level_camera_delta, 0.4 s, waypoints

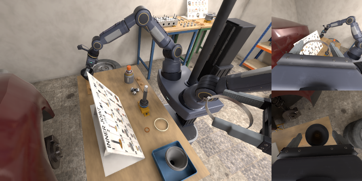R -338 548 744, -49 87 -9, -17 0 98, 108. L 207 218 169, -79 18 59, 60 0 80, 92. Base. Camera 656, 3 71 70, 100 -4 0

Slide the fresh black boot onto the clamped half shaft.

R500510500500500500462 L500500500500501500488
